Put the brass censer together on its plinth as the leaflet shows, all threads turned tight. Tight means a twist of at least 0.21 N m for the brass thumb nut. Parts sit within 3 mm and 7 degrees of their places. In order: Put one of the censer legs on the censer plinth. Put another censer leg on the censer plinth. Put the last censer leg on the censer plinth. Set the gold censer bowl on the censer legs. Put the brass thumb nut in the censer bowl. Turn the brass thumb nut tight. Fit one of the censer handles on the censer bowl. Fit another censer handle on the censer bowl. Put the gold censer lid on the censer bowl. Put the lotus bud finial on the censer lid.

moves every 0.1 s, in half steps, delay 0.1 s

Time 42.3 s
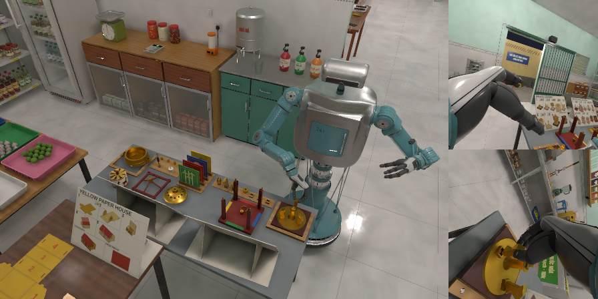C540 R592825531481591463589500455011t516533625i521560625m505559626e553795622 L670745501409539513530541586096t515512623i521394624m504394625e751785561

R500510500t502516495m500492497
R498512500
R500510502
R500510502
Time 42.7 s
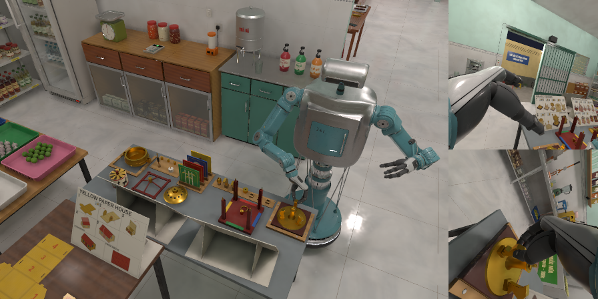C540 R592828531481591462589500455011t517533625i521560625m504558626e553796623 L670745501409539513530541586096t515512623i521394624m504394625e751785561

R500512500
R500500500
hold
hold
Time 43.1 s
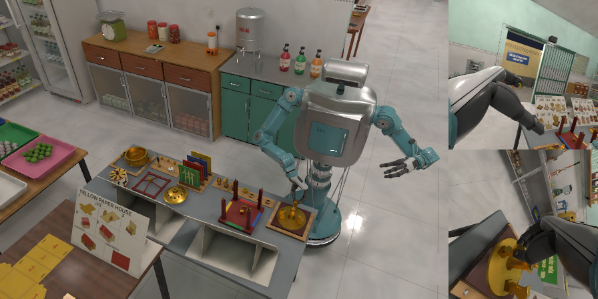C540 R592828531481591462589500455011t517533625i521560625m504558626e553796623 L670745501409539513530541586096t515512623i521394624m504394625e751785561

hold
hold
hold
R500492498
R500484498
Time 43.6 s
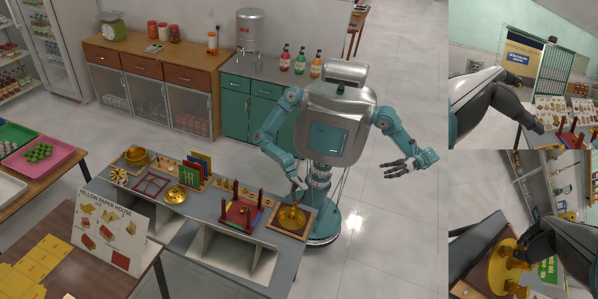C540 R592828531481591462589500455011t517533625i521560625m504558626e553796623 L670745501409539513530541586096t515512623i521394624m504394625e751785561

R500480500
R500484500
R498490500
hold
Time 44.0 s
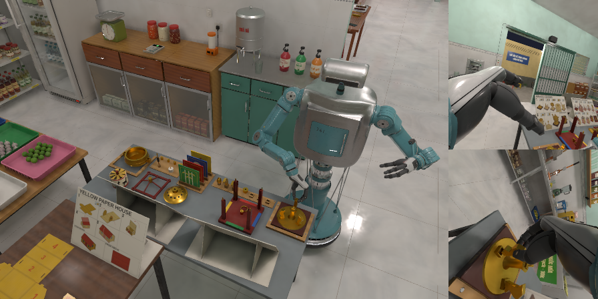C540 R592824531481591462589500455011t517533625i521560625m504558626e553795622 L670745501409539513530541586096t515512623i521394624m504394625e751785561

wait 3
Rt500516495m500493497
hold
hold
R502502500500498500500
R502506500500496502500
R502510500500494502500
R500510500500494502500
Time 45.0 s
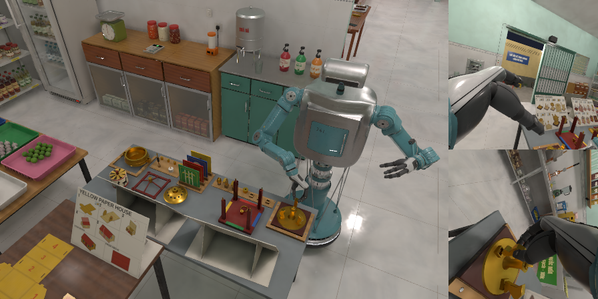C540 R592825531481590462590500456011t517533625i521560625m504558626e552795622 L670745501409539513530541586096t515512623i521394624m504394625e751785561

R500510500
R500510500
R502512500
R500510500
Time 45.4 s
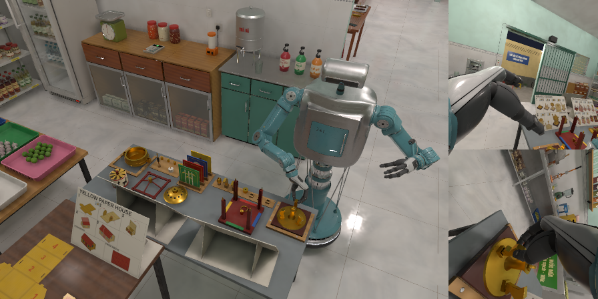C540 R592827531481590461591501458011t517533625i521560625m504558626e552795622 L670745501409539513530541586096t515512623i521394624m504394625e751785561

R500510500
R500500500
hold
hold
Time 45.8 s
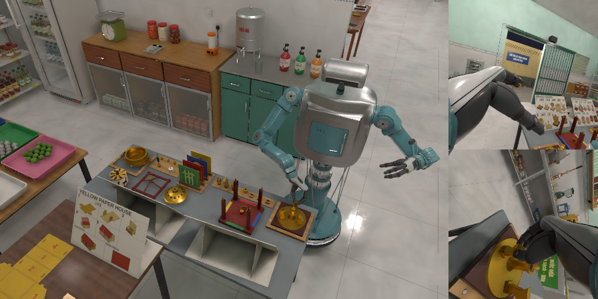C540 R592829531481590461591501458011t517533625i521560625m504558626e553796622 L670745501409539513530541586096t515512623i521394624m504394625e751785561

hold
Rt499516495
hold
R500496500
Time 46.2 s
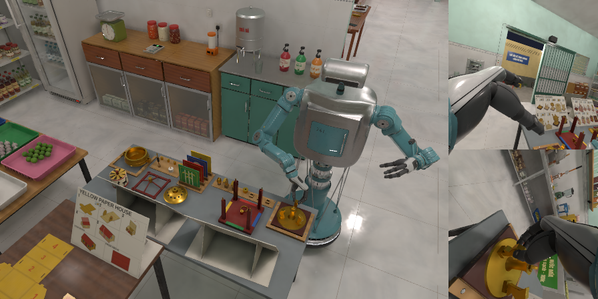C540 R592828531481590461591501458011t516533625i521560625m504558626e553795622 L670745501409539513530541586096t515512623i521394624m504394625e751785561

R500488500
R500482500
R500482500
R500486500
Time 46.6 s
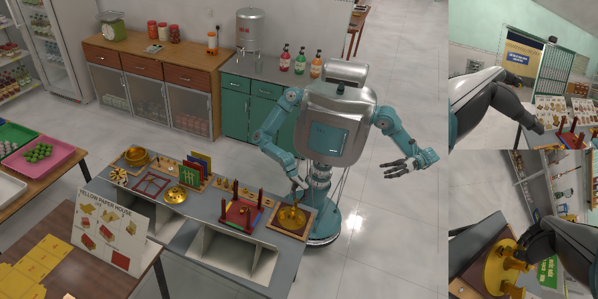C540 R592826531481590461591501458011t516533625i521560625m504558626e552795622 L670745501409539513530541586096t515512623i521394624m504394625e751785561

R500492500
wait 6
R500500500
R500504498
R498510498
